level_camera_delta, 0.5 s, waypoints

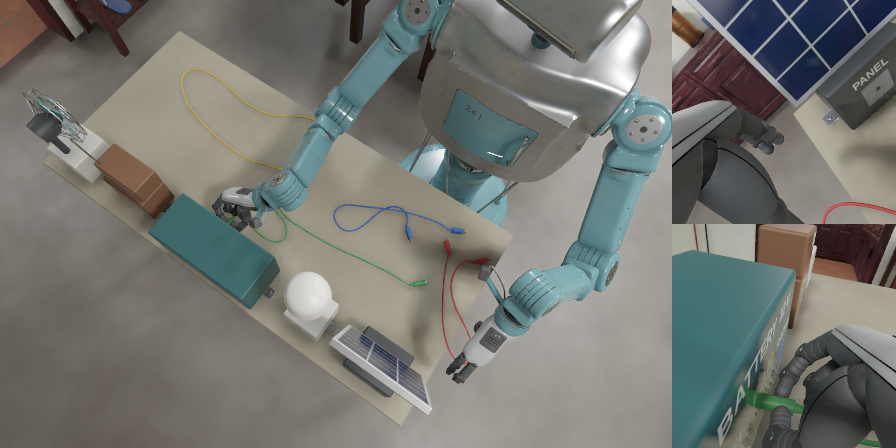R -249 1048 378, -36 84 -41, -75 0 66, 1, tips 16 34 107, 22 56 109, 6 45 62. L 285 970 78, 0 100 0, 57 0 82, 96, tips 15 12 123, 21 -106 124, 4 -106 125. Base. Camera 1841, 1 94 34, 100 -1 0

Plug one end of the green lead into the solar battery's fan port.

R500499502500500500509t500493500i497508500m500500502 L500500500 B500500500
